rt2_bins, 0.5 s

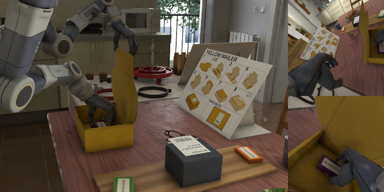R 322 53 784, 0 0 -100, 97 -22 0, 34, tips 15 13 124, 15 80 125, 6 44 74, -10 40 64, -21 39 60. L 522 260 1005, -2 3 -100, -50 87 3, 47, tips 15 -16 124, 21 -78 125, 4 -78 125, -13 -78 122, -28 -80 110. Base. Camera -99 -899 1219, 51 81 -30, 85 -53 1

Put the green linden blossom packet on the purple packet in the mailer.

0 127 126 151 128 128 128 164 128 128 128 128 128 128 128 128 128 128 128 128 128 128 128 128 128 128 128 128 128 130 128 128 128 128 128 128 128 128 128 128 128 128 128 128 128 128 128 128
